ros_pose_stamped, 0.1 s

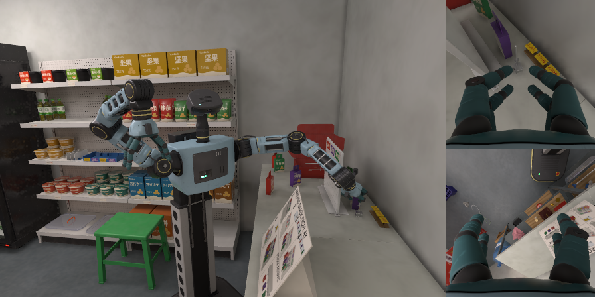R 303 -365 462, 0 0 -100, 0 100 0, 112, tips 19 -66 131, 19 66 131, -19 66 131, -19 -66 131. L 538 537 147, -10 76 -65, 99 13 0, 25, tips 19 21 131, 19 -20 131, -19 -20 131, -19 21 131. Base. Camera 1112 -642 701, -79 56 -25, 59 81 -4
right_pose: {position: {x: 0.3026, y: -0.3649, z: 0.4624}, orientation: {x: 0.000, y: -1.000, z: -0.001, w: 0.001}}
right_gripper: {position: 0.1117}
right_thumb: {thumb_x: 0.0186, thumb_y: -0.0659, thumb_z: 0.1312}
right_index: {index_x: 0.0186, index_y: 0.0657, index_z: 0.1312}
right_middle: {middle_x: -0.0186, middle_y: 0.0657, middle_z: 0.1312}
right_ring: {ring_x: -0.0186, ring_y: -0.0657, ring_z: 0.1312}
left_pose: {position: {x: 0.5379, y: 0.5369, z: 0.1467}, orientation: {x: -0.600, y: -0.681, z: -0.277, w: 0.315}}
left_gripper: {position: 0.0251}
left_thumb: {thumb_x: 0.0186, thumb_y: 0.0209, thumb_z: 0.1314}
left_index: {index_x: 0.0186, index_y: -0.0204, index_z: 0.1308}
left_middle: {middle_x: -0.0186, middle_y: -0.0202, middle_z: 0.1307}
left_ring: {ring_x: -0.0186, ring_y: 0.0207, ring_z: 0.1308}
base: {forward: 0.0000, left: 0.0000, turn_left: 0.000}

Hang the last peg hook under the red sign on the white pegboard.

right_pose: {position: {x: 0.3024, y: -0.3648, z: 0.4624}, orientation: {x: 0.000, y: -1.000, z: -0.001, w: 0.001}}
left_pose: {position: {x: 0.5245, y: 0.5612, z: 0.1276}, orientation: {x: -0.600, y: -0.680, z: -0.279, w: 0.315}}
left_thumb: {thumb_x: 0.0186, thumb_y: 0.0211, thumb_z: 0.1312}
left_middle: {middle_x: -0.0186, middle_y: -0.0203, middle_z: 0.1307}
left_ring: {ring_x: -0.0186, ring_y: 0.0201, ring_z: 0.1308}
base: {forward: -0.0002, left: 0.0001, turn_left: 0.000}
